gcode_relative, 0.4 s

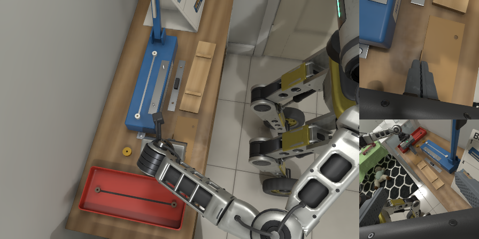R 303 -308 406, 33 79 -52, 83 -50 -23, 110. L 460 226 17, -4 -48 -88, -100 9 -1, 1. Base. Camera 351 489 847, 10 -38 -92, -99 -11 -6

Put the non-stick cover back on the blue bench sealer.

T2 G91 G1 X1.2 Y-0.8 Z61.7 A0.0 B0.0 C0.0 S1.2
